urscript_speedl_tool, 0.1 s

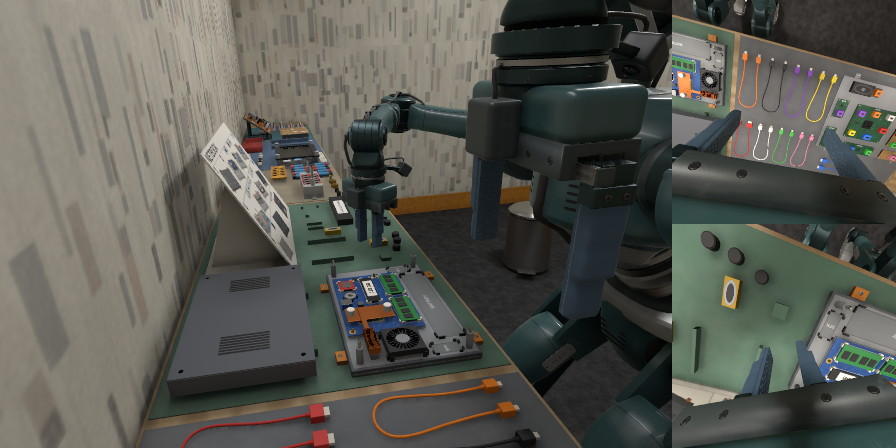R 51 345 778, -1 100 0, 65 0 -76, 32. L 132 141 275, 0 100 0, 15 0 -99, 110. Base. Camera 407, -2 37 93, 100 5 0

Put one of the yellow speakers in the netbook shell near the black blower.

speedl(in_tool([0.080, -0.070, -0.001, 0.00, -0.01, 0.77]), a=5) # right
rq_move(180) # right
speedl(in_tool([0.000, 0.000, 0.000, 0.00, 0.00, 0.00]), a=5) # left
rq_move(0) # left
set_base([0.000, 0.000, 0.00])
